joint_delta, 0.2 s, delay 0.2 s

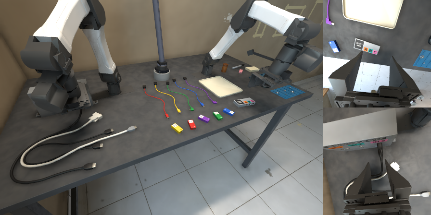R joints -30 14 103 86 106 -30, 204 -463 104, -46 -6 -89, -7 100 -3, 41. L joints 1 32 70 85 90 1, 396 295 101, -13 0 -99, 0 100 0, 75. Camera 772 -369 437, -70 34 -62, 42 91 3

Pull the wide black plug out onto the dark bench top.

R502506505503508510494
